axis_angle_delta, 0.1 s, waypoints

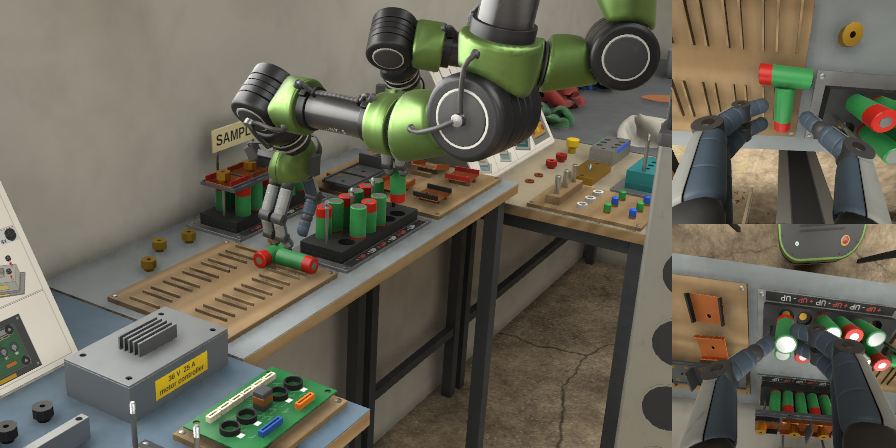R 374 -207 965, 0 -2 -100, -4 100 -2, 17, tips 0 -17 145, 12 15 146, -12 18 147. L 450 45 917, 4 -2 -100, -19 -98 1, 34, tips 0 26 146, 12 -25 146, -12 -25 146. Base. Camera -150 1258 1463, 37 -85 -37, -91 -41 2

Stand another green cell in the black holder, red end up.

right position: 0.0 0.0 -1.5; rotation: 0.72 -0.66 0.24 0.1; gripper: 0.2; thumb: 0.0 1.0 -0.4; index: 0.0 -0.8 -0.3; middle: 0.0 -1.1 -0.3
left position: 0.1 0.1 -1.2; rotation: 0.53 0.81 0.25 1.8; gripper: 3.3; thumb: 0.0 0.0 0.0; index: 0.0 0.0 0.0; middle: 0.0 0.0 0.0
base: 0.0 0.0 0.0
